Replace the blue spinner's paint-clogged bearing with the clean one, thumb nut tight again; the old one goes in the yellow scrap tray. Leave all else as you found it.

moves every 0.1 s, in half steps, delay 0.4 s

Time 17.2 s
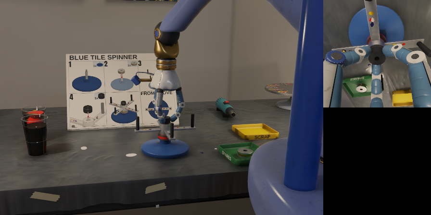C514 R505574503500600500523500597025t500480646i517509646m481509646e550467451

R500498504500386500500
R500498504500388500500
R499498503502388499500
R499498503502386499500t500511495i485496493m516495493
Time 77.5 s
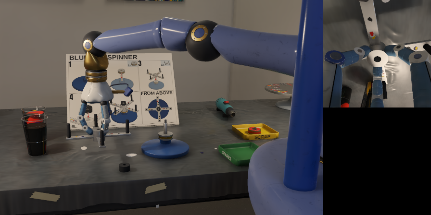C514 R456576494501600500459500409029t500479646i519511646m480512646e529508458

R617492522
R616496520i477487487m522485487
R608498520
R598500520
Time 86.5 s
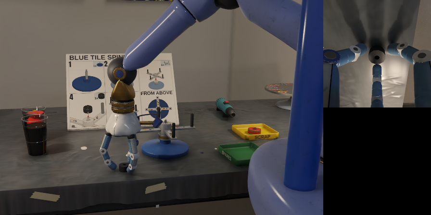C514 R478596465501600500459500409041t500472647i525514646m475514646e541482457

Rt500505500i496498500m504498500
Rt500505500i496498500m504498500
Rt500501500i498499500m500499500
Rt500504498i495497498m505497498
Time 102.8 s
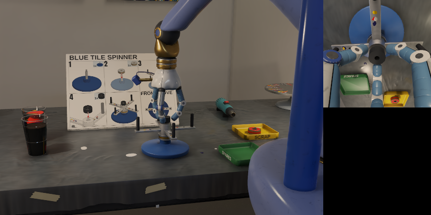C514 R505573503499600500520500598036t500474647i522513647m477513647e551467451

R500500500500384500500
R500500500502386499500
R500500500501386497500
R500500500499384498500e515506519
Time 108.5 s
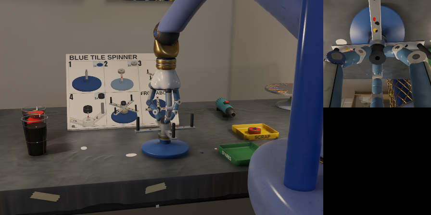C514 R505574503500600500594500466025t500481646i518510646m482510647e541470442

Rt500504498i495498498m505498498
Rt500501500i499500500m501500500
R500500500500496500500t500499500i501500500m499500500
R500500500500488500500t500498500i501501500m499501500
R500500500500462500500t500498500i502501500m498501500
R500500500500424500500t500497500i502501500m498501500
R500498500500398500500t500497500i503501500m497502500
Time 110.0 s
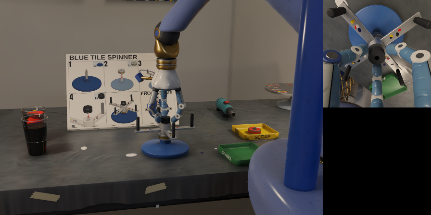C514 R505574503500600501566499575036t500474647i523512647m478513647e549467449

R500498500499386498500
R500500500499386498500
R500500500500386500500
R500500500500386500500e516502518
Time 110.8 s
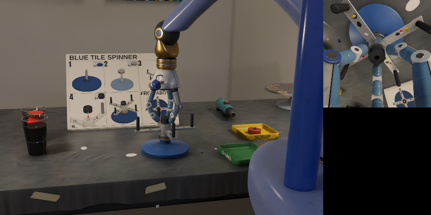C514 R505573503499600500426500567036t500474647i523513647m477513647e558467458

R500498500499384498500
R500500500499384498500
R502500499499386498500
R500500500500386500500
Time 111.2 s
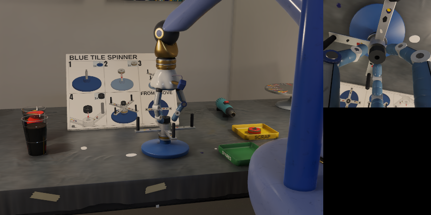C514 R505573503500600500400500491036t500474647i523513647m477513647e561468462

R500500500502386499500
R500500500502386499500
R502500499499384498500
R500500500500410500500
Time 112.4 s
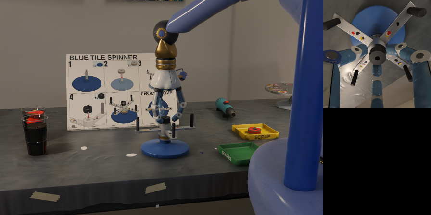C514 R505573503501600500538500408036t500474647i523513647m477513647e571473473

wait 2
R500500500
Rt500503500i498499500m503498499
Rt500505500i496498500m505497499
R500500500500502500500t500505500i496498500
Rt500505500i496498500m504497500
Rt500505500i496498500m499500500
R500500500500502500500t500501500i499500500m501499500
R500500500500506500500t500504498i494497497m507496497
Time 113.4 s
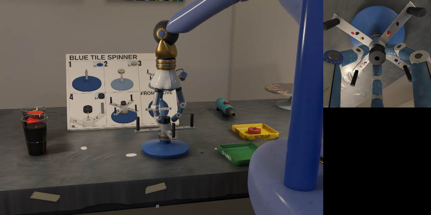C514 R505573503501600500538500407030t500477647i520511647m480511646e571473473

R500500500500518500500t500507496i490494495m512493495
R500500500500536500500m510494495
R502498499500568500500t500507497
R502498499501596502500i490496496
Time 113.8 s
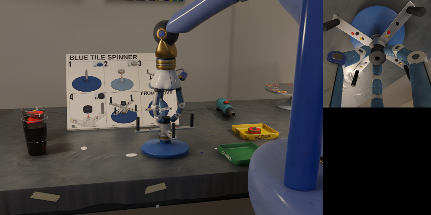C514 R505573503501600500536500407027t500480647i519511647m481511647e571473473

R500498500501610502500i490496495m509493495
R500498500499614503500t500509497i488495495m510493495
R500500500498614501500t500510496i487494494m512492494
R500498500500614500500i486494493
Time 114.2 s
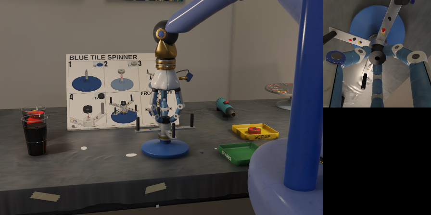C514 R505574503501600500501500400025t500480646i518509646m483511646e569472471

R500498500500612500500
R500498500501612502500
R500498500501612502500t500510495
R500498500501614502500
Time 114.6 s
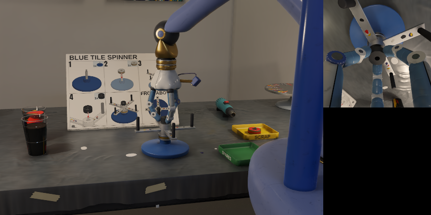C514 R505574503500600499428500431024t500481646i518510646m483511646e565470467

R500498500499612503500
R500498500499612503500
R500498500500614500500
R500498500500614500500
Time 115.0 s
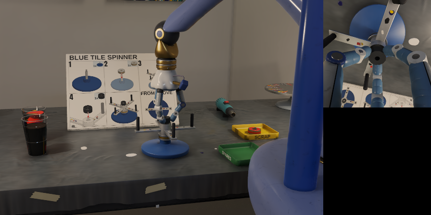C514 R505574503500600500400500505024t500480646i518509646m483510646e561468462

R500498500500614500500
R500498500501612502500
R500498500501614502500
R500498500501612502500e474502471
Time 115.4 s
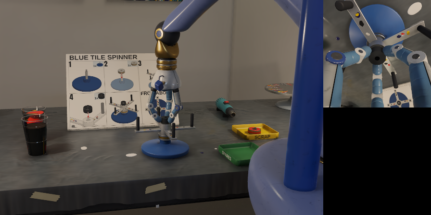C514 R505574503500600500435500576024t500480646i518509646m483510646e557467458

R500500500498614501500
R500498500500612500500t500510496i487494494m512491493
R500498500501612502500
R500500500501614502500
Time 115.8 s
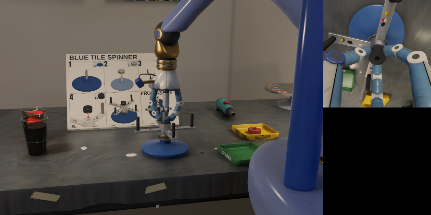C514 R505574503499600500521500598024t500480646i517510646m483510646e551467452

R502500499500614500500
R500498500500612500500
R500500500500612500500
R502500499500606500500
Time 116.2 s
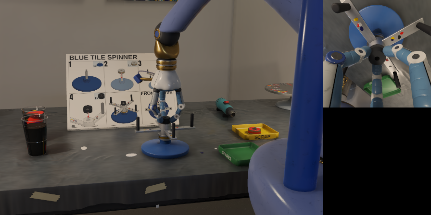C514 R505574503499600500580500560024t500480646i517510646m482510646e548468448

R499498498500568500500
R499500498500526500500
Rt500508497i489495495m510493495
Rt500507497i490496496m509494496
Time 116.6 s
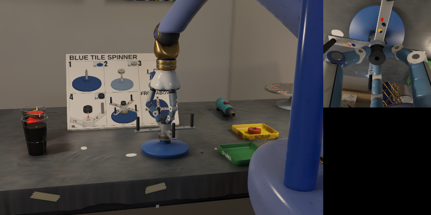C514 R505574503500600500597500475024t500480646i517510646m482510646e542470443

Rt500505498i493497497m506495497
R502498499500498500500t500502499i497499499m502498499
R502498499500496500500t500499500i500500499m499500500
R500500500500492500500t500499500i501500500
R500500500500480500500t500499500i501501500m499501500
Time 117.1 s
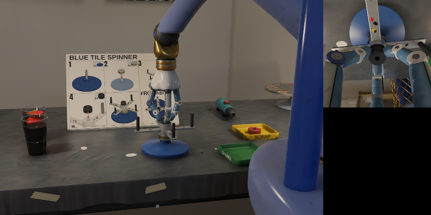C514 R505574503500600500593500464024t500480646i518510646m483510646e541471442

R500500500500444500500t500498500i502501500m498501500
R502500499502408499500t500497500i503501500m497502500
R502498499502390499500i503501500
R500498500500386500500t500498500
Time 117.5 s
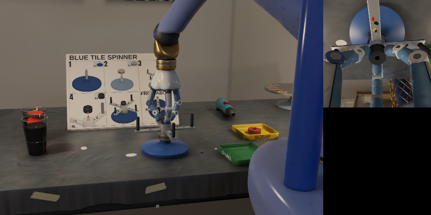C514 R505574503500600500595500468028t500478646i519511646m481511646e541471442

R501498502499386498500t500498500i501501500
R501498502499386498500
R500498500500386500500m499500500
R500500500500386500500
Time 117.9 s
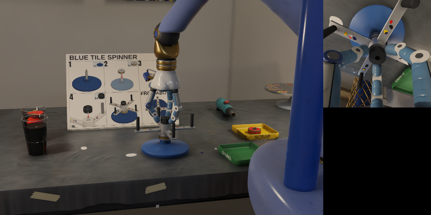C514 R505574503500600501591500542035t500475647i523512647m478513646e546468446

R500500500500386500500
R500500500499386498500
R501500502499386498500
R501500502500386500500
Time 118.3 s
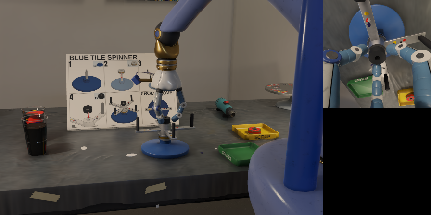C514 R505574503499600500541500591036t500474647i523513647m478513646e550467450

R500500500500386500500
R500498500500386500500
R500500500499384498500e515502519
R500500500501384497500
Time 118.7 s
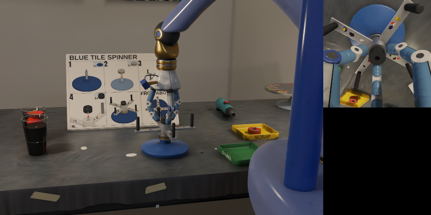C514 R505574503499600500451500587036t500474647i523513647m477513646e556467456

R499500498501386497500
R500500500500388500500
R501498502500386500500
R501498502499386498500
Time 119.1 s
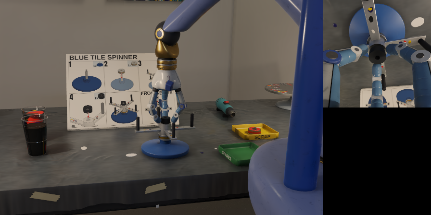C514 R505574503500600499403500522036t500474647i523513647m477513646e559467461

R500500500499386498500
R500502500500394500500
R502500499500432500500
R502498499500472500500
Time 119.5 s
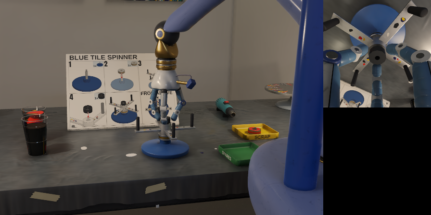C514 R505574503500600499417500444036t500474647i523513647m477513646e564469465

hold
R500500500
Rt500503500i498499500m502499500
R500500500500502500500t500505500i496498500m504498500
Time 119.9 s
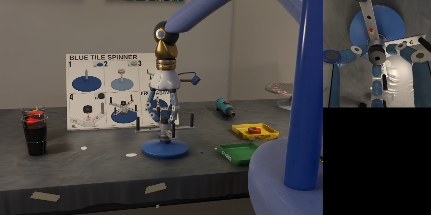C514 R505574503501600499455500411036t500474647i523513647m477513646e566470468

Rt500505500i496498500m504498500
R500500500500502500500t500505500i496498500m504498500
Rt500505500i496498500m504498500
R500500500500502500500t500500499i498499500m500501500
R500500500500506500500t500508496i490495495m510494495
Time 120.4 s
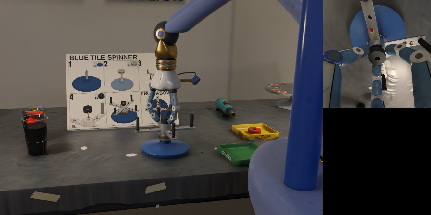C514 R505574503500600499455500411029t500478647i520511647m480511646e566470468

R500500500500518500500t500516492i480489488m520488488
R500498500500536500500
R500498500500564500500i482490490m518489490
R499498498501588502500
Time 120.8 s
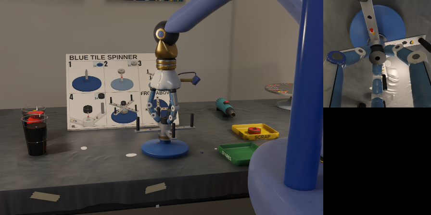C514 R505574503501600499454500411027t500479647i519511647m481511647e566470468

R500498500501598502500t500515493i480490489m519488489
R500498500500600500500t500517491i478488487m521487487
R500498500500602500500t500519490i475487485m523486485
R500498500501602502500t500520489i474486483m524485484
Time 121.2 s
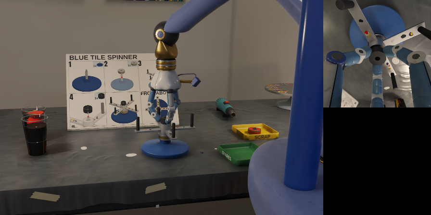C514 R505574503501600499427500432024t500481646i518510646m483510646e565470467

R500498500501602502500t500520490i474486484
R500498500499600503500
R500498500498600501500
R500498500500600500500
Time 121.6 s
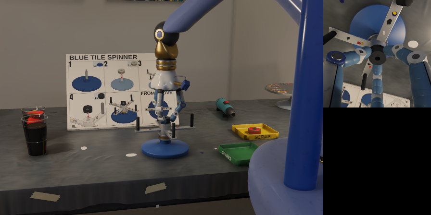C514 R505574503500600499400500507023t500481646i518509646m483510646e560468462

R500498500500602500500
R500498500501602502500
R500498500501600502500
R500498500501598502500
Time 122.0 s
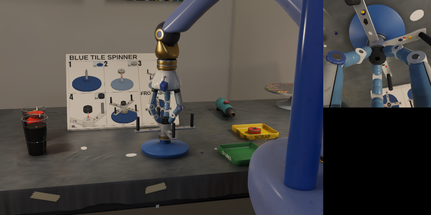C514 R505574503500600499424500565023t500481646i517509646m483510646e558467459

R500498500500592500500
R500496500500582500500
R500498500500566500500
R500498500501552502500
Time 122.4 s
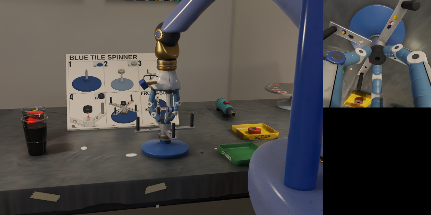C514 R505574503499600500486500599023t500481646i517509646m483510646e554467455

R500498500501540502500
R500496500500534500500i474488484m523483485
R500498500500528500500
R499498503500524500500i472489483m521482484
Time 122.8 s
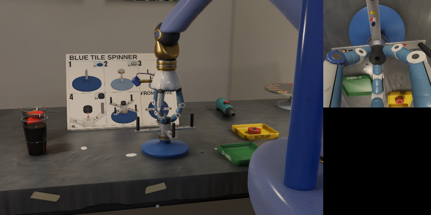C514 R505574503500600500539500592023t500481646i518509646m483511646e550467451

R498496501500522500500
R498498501500522500500
R500498500503518501500
R500496500502512499500i472491483m521481484
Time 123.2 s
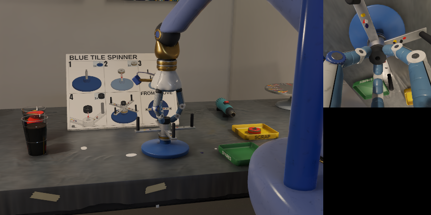C514 R505574503499600500560500580023t500481646i519508646m484511646e549467450

R499496503500508500500i471491483m520480485
R499498503500508500500
R501498502501508502500
R498498501500510500500
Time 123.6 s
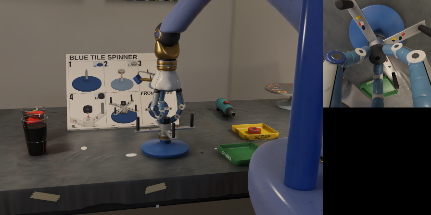C514 R505574503499600501570500572023t500481646i519507646m485512646e548467449

R499496503500510500500i470492483m519479485
R499496503500508500500
R500498500500508500500
R500498500500510500500
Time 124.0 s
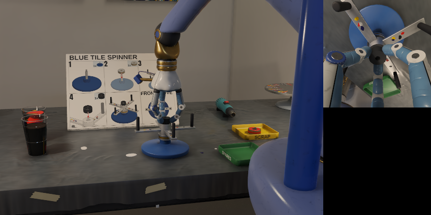C514 R505574503499600500573500568023t500481646i519508646m485512646e548467449

R500500500500500500500i470492483m519478485
hold
hold
hold
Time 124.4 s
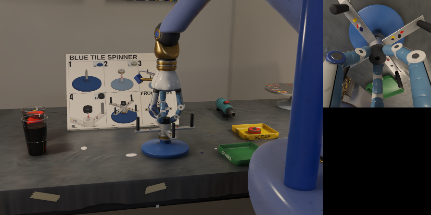C514 R505574503500600500577500564023t500481646i519508646m484511646e548468449

hold
Rt501518491i473490484m520482486
Rt500508496i487496494m509491495
Rt500499500i500500501m500500501
R500498500i501501500m499500500
R500488500t500499500i501501500m498500500
R500478500t500499499i501502499m498500499
R500458500t500497499i502502499m497501499
R502444499t500490500i507506500m491504500
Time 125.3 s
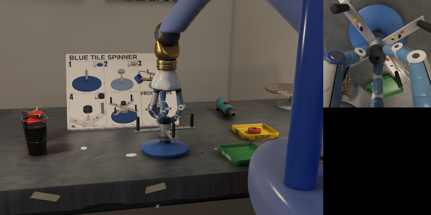C514 R505574503500600500576500565025t500480646i520508647m484512646e548468449

R506426494t500485501i511508501m487506501
R512414490t500482501i514510501m484508501
R532418472t500482500i516510500m484509500
R552434452t500484500i515510500m484509500
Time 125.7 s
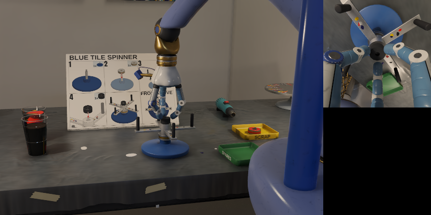C514 R505570503499600500576500565030t500478646i521510646m481513646e549466448

R568456437m489506500
R572478432
R567492438t500498500
R556496447
